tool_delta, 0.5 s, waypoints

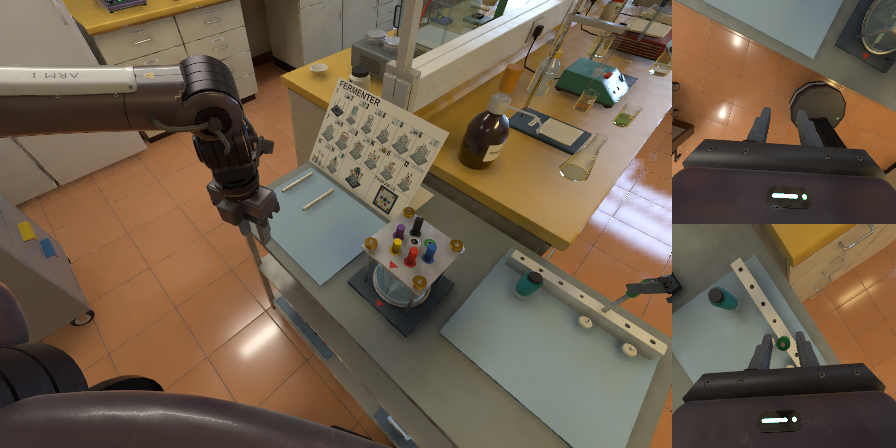R 632 578 302, -11 91 40, 97 0 25, 33. L -156 476 363, 0 100 0, 88 0 -47, 37. Base. Camera 748, 0 78 63, 100 0 0

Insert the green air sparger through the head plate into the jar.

R500500500499501501470 L500499500500500500500 B500500500
